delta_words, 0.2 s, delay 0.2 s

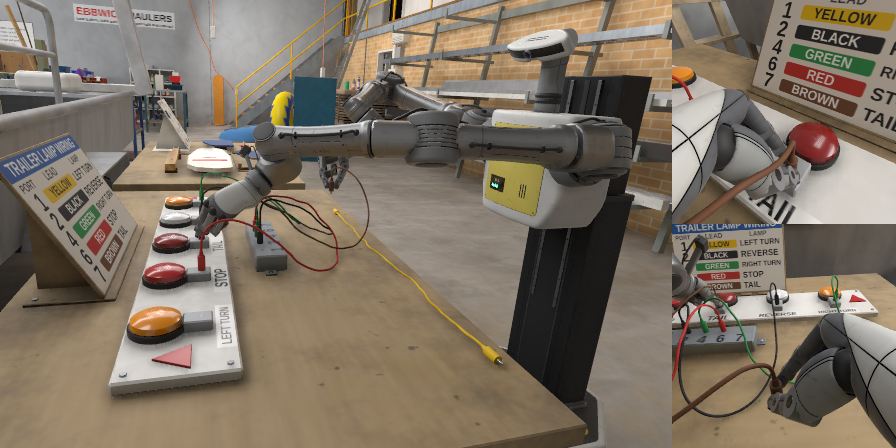R -1 251 1232, -2 80 -60, -100 0 4, 2, tips 16 36 134, 18 61 136, 7 48 68, -11 46 60. L -278 314 947, -54 81 23, 41 2 91, 1, tips 16 -38 135, 17 -62 136, 7 -48 69, -11 -46 61. Base. Camera 370, 1 29 96, 100 -5 0

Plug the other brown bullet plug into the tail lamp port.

R left 30 up 14 near 23 cw 1 close 2t504510498i501490497m500500500r500500500 L right 6 up 11 near 3 tipaway 0 open 14t499508499i499490499m500501510r500503510
